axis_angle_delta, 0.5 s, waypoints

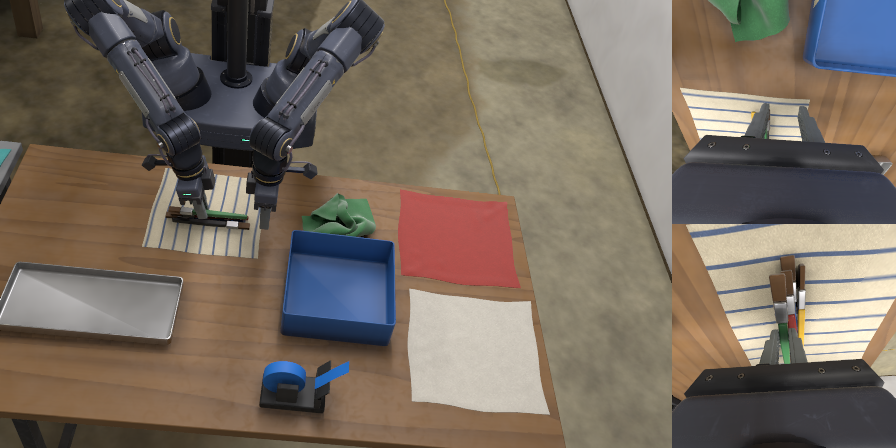R 494 -11 48, 0 21 -98, -100 0 0, 13. L 528 134 86, 0 0 -100, 100 0 0, 41. Base. Camera 1624 181 1248, -68 7 -73, -3 99 12

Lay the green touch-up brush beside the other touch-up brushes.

right position: 0.2 0.0 -1.0; rotation: 0.04 -0.23 0.97 2.1; gripper: 0.9
left position: 0.0 0.0 0.0
base: 0.0 0.0 0.0
